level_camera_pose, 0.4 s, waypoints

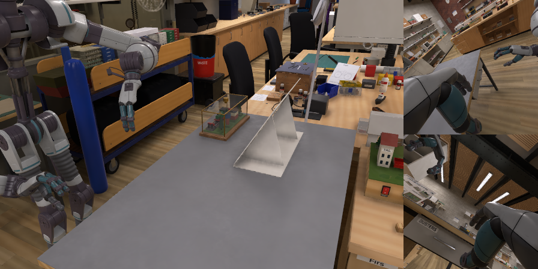R -528 675 902, 80 44 -41, 39 -90 -20, 79, tips 21 9 153, 30 108 155, 6 108 155. L -311 500 1171, 0 100 0, -8 0 100, 80, tips 21 -8 153, 30 -108 155, 6 -108 154. Base. Camera 1506, -1 44 90, 100 3 0
R368669475580544459539410480079t500500500i500500500m500500500 L422625543500600500492500600080t500500500i500500500m500500500 B500500500

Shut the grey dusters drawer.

done
